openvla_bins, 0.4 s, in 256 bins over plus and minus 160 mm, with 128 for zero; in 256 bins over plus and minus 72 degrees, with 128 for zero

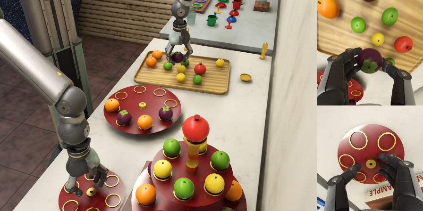R -213 240 877, 0 77 63, 67 -47 58, 43, tips 0 -32 145, 23 29 146, 0 29 146, -23 29 146. L 91 -213 1340, 0 79 62, 100 -4 4, 41, tips 0 29 145, 23 -27 147, 0 -29 147, -23 -24 146. Base. Camera 1585, 0 -78 -63

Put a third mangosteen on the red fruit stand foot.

128 128 128 128 128 128 87 128 128 128 128 128 128 128 128 128 128 128 128 73 154 87 129 128 128 53 128 128 128 128 128 128 128 128 128 128 128 128 128 128 128
